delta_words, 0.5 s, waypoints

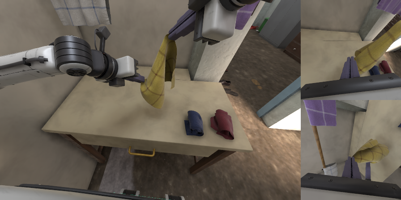R 69 120 360, -33 62 71, -6 74 -67, 2. L -39 291 367, 44 68 58, 90 -38 -23, 2. Base. Head 6 49. Camera 1286, 0 75 66, 100 0 0

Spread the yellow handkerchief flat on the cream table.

R right 1 up 1 tipaway 0 open 3 L left 1 down 2 tipleft 1 close 1 B500500500
